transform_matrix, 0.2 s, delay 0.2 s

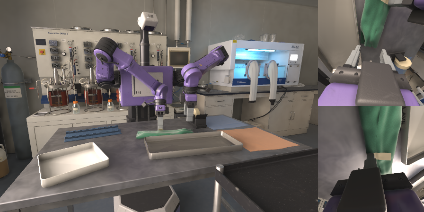R 334 18 26, 27 -7 -96, 93 -24 27, 0. L 428 134 112, -20 5 -98, -95 24 20, 60. Base. Camera 1182 -243 330, -94 28 -20, 29 96 0
right matrix: 0.249 0.931 0.266 0.334 0.969 -0.239 -0.067 0.018 0.001 0.274 -0.962 0.026; gripper: 0.000
left matrix: -0.250 -0.948 -0.197 0.428 -0.968 0.245 0.053 0.134 -0.002 0.204 -0.979 0.112; gripper: 0.060
base: 0.000 0.000 0.000

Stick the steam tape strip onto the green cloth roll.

right matrix: 0.249 0.952 0.179 0.338 0.968 -0.244 -0.052 0.016 -0.006 0.186 -0.982 0.046
left matrix: -0.250 -0.948 -0.198 0.428 -0.968 0.245 0.053 0.133 -0.002 0.205 -0.979 0.112
